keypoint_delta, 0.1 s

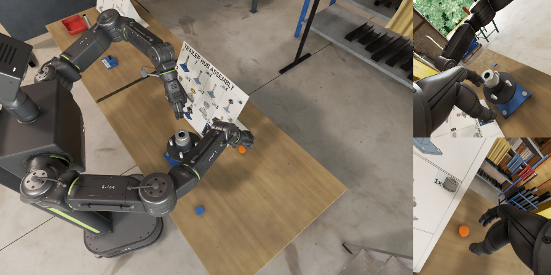R 110 844 499, -5 100 4, 93 3 37, 47, tips 13 10 105, 20 69 105, 6 69 105, -8 34 55, -18 33 50. L -143 706 573, -5 100 -7, -48 4 88, 62, tips 12 -2 104, 20 -77 106, 6 -77 106, -8 -34 54, -18 -33 48. Base. Camera 936, -3 84 54, 100 3 0

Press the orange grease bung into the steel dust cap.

R507528529512502498507498485t500500500i500499500m500500500r500500500l500500499 L485502571480500481501499494t500500500i500500500m500500500r500500501l500500501 B500500500
